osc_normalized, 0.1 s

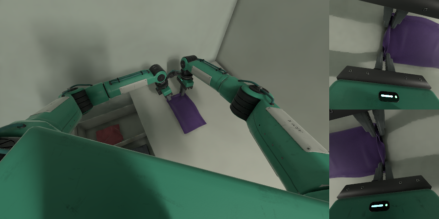R 684 47 815, -17 5 -98, 78 61 -10, 8. L 628 120 815, 10 -28 -96, -78 -61 10, 8. Base. Head 14 57. Camera 123 19 1481, 52 13 -84, 24 -97 0

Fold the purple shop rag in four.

[-0.002, -0.003, 0.000, -0.008, 0.011, 0.000, 0.85, -0.004, -0.002, 0.000, -0.007, 0.008, 0.000, 0.85, 0.000, 0.000, 0.000, 0.000, 0.000]
